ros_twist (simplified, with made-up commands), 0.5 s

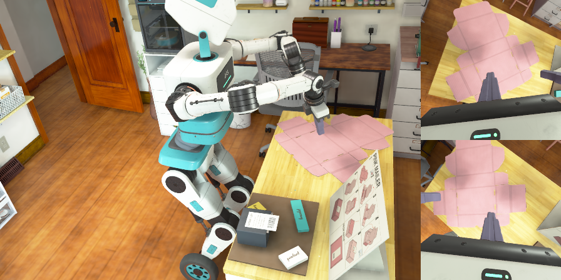R 525 -38 940, 13 26 -96, 51 -84 -16, 0. L 462 134 940, 32 -8 -94, 43 -88 22, 0. Base. Camera 641 -1372 1846, -33 75 -57, 94 33 -11

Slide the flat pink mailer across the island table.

right_twist: {linear: {x: 0.045, y: 0.108, z: -0.111}, angular: {x: -0.07, y: 0.26, z: 0.44}}
right_gripper: {position: 0.000}
left_twist: {linear: {x: -0.009, y: -0.024, z: -0.111}, angular: {x: -0.12, y: 0.25, z: 0.42}}
left_gripper: {position: 0.000}
cmd_vel: {linear: {x: 0.000, y: 0.000}, angular: {z: 0.000}}
